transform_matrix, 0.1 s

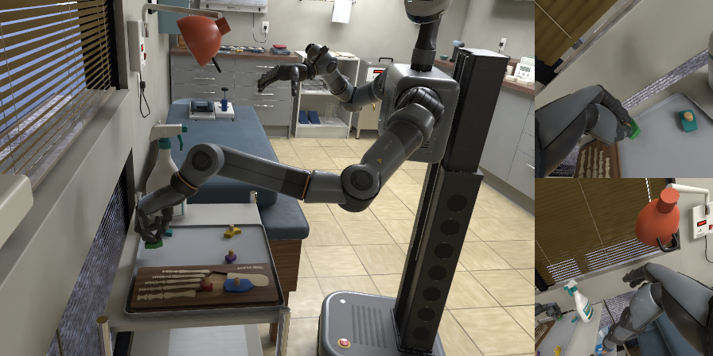R 479 -45 1130, 24 81 -54, 97 -18 17, 96, tips 17 -13 122, 29 106 124, 6 107 125, -18 107 121. L 678 534 885, 5 1 -100, -91 -40 -5, 1, tips 17 -38 124, 24 -57 125, 6 -53 124, -13 -40 61. Camera 333 1336 1414, 10 -91 -40, -99 -14 6
right matrix: -0.038 0.971 0.238 0.479 0.566 -0.176 0.805 -0.045 0.823 0.165 -0.543 1.130; gripper: 0.096; thumb: 0.017 -0.013 0.122; index: 0.029 0.106 0.124; middle: 0.006 0.107 0.125; ring: -0.018 0.107 0.121
left matrix: 0.401 -0.914 0.051 0.678 -0.916 -0.401 0.015 0.534 0.007 -0.053 -0.999 0.885; gripper: 0.001; thumb: 0.017 -0.038 0.124; index: 0.024 -0.057 0.125; middle: 0.006 -0.053 0.124; ring: -0.013 -0.040 0.061

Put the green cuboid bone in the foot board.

right matrix: -0.038 0.971 0.238 0.479 0.567 -0.175 0.805 -0.045 0.823 0.165 -0.543 1.130
left matrix: 0.320 -0.946 0.052 0.650 -0.947 -0.320 0.010 0.544 0.007 -0.053 -0.999 0.899; gripper: 0.000; thumb: 0.019 -0.051 0.119; index: 0.023 -0.048 0.122; middle: 0.006 -0.048 0.121; ring: -0.013 -0.040 0.059
